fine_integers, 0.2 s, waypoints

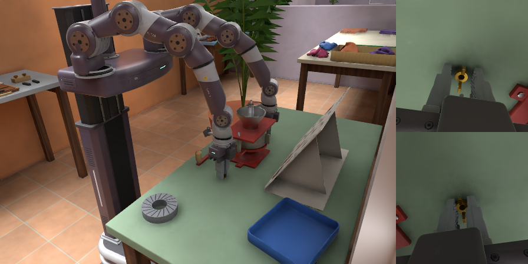R 461 -67 17, -1 -1 -100, -29 -96 1, 15. L 525 289 14, -1 0 -100, 5 -100 0, 29. Base. Camera 804 -874 622, -43 79 -44, 89 46 -4
46120,-6710,1713,30934,-4609,-83,1549,52519,28883,1406,-31381,-780,158,2949,0,0,0

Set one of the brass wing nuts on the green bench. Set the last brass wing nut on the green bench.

46137,-6695,1448,30929,-4589,-85,49,52561,28874,1471,-31376,-784,170,2949,13,-11,-1
